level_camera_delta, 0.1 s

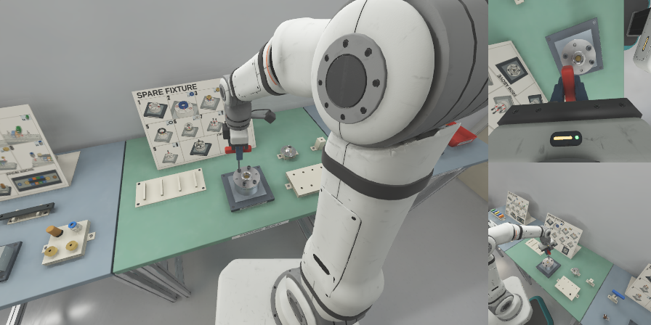R -16 474 444, 0 100 0, 8 0 -100, 17. Camera 1489, 0 76 65, 100 0 0

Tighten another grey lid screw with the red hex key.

R500500500500492500483
